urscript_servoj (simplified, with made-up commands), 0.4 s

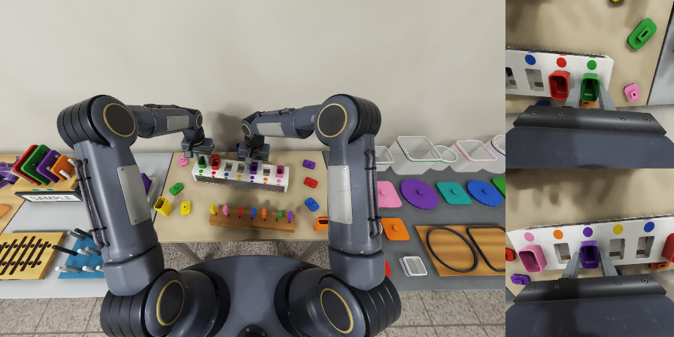R joints -17 58 7 79 -29 55 50, 528 -12 93, -1 1 -100, 15 99 1, 36. L joints -1 50 -1 80 -24 54 6, 560 201 92, -1 -1 -100, 17 99 -1, 31. Torso joints 524. Base. Camera 47 0 748, 58 -1 -81, -1 -100 0
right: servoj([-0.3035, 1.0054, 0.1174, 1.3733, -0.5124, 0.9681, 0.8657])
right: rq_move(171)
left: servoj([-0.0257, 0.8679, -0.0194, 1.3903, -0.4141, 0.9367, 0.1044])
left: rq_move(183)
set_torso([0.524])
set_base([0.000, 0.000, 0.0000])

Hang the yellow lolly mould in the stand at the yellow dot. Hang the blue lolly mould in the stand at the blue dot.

right: servoj([-0.3051, 1.0050, 0.1163, 1.3738, -0.5120, 0.9662, 0.8667])
right: rq_move(153)
left: servoj([-0.0264, 0.8694, -0.0192, 1.3900, -0.4147, 0.9351, 0.1047])
left: rq_move(153)
set_base([0.000, 0.000, -0.0004])
